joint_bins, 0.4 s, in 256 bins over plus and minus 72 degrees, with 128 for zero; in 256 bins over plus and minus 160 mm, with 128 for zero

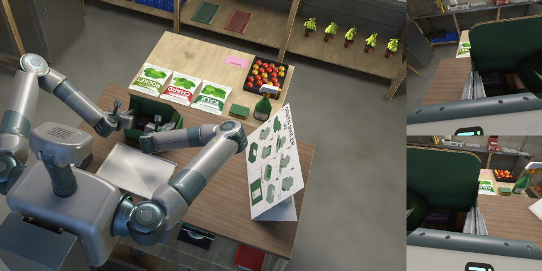R joints 93 23 -119 122 20 -88 120, 673 -86 120, 86 -3 -51, -6 -100 -4, 2. L joints 100 25 -125 124 24 -83 123, 670 115 126, 83 4 -55, 6 -100 2, 2. Torso joints 720. Base. Camera -430 -503 1529, 61 15 -78, 32 -95 7

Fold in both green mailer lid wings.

128 128 128 128 128 128 128 0 128 128 128 128 129 128 127 31 128 128 128 128
